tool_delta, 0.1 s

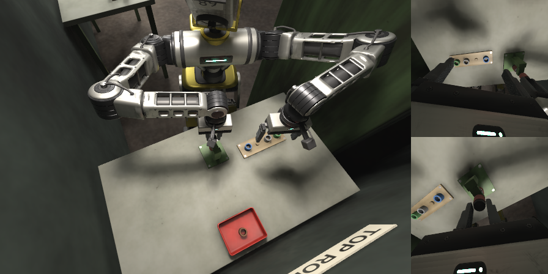R 31 648 303, 0 100 -1, -100 0 -8, 30. L 236 569 265, 0 100 0, -100 0 -7, 110. Base. Camera 793, 0 91 42, 100 0 0

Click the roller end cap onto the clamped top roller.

R500500500500500500526 L500500500500500500501 B500500500
